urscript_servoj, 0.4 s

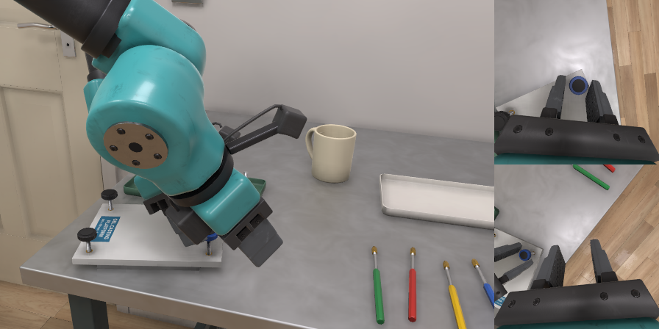R joints -4 44 86 4 24 137, 768 -196 121, 44 36 -82, 63 -77 0, 40. L joints -21 54 106 -118 16 104, 691 -92 56, 51 -23 -83, -43 -90 -2, 32. Camera 806 -615 396, -10 91 -41, 99 12 3
servoj([-0.0724, 0.7647, 1.4992, 0.0745, 0.4144, 2.3843]) # right
rq_move(148) # right
servoj([-0.3593, 0.9350, 1.8516, -2.0512, 0.2810, 1.8206]) # left
rq_move(168) # left

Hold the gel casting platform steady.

servoj([-0.0852, 0.7680, 1.5032, 0.0132, 0.4402, 2.4300]) # right
servoj([-0.4222, 0.8676, 1.8944, -1.8075, 0.3456, 1.4424]) # left
rq_move(255) # left
